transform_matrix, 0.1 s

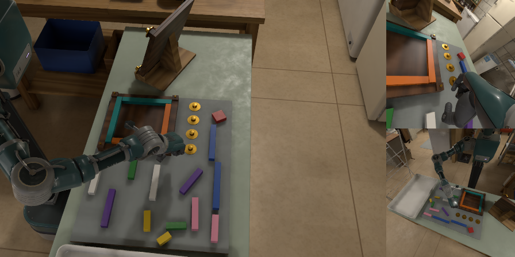R 581 -111 67, -5 -4 -100, 58 81 -6, 17, tips 17 24 106, 17 70 108, 6 43 74, -10 41 66, -22 40 59. Base. Camera 740 -774 1144, -6 59 -81, 99 10 -1
matrix: -0.810 0.584 -0.049 0.581 0.586 0.809 -0.036 -0.111 0.019 -0.058 -0.998 0.067; gripper: 0.017; thumb: 0.017 0.024 0.106; index: 0.017 0.070 0.108; middle: 0.006 0.043 0.074; ring: -0.010 0.041 0.066; little: -0.022 0.040 0.059
base: 0.000 0.000 0.000

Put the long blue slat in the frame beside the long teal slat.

matrix: -0.697 0.716 -0.038 0.617 0.717 0.696 -0.026 -0.127 0.008 -0.046 -0.999 0.067; index: 0.017 0.070 0.107; middle: 0.007 0.043 0.074; ring: -0.010 0.041 0.067; little: -0.021 0.040 0.059
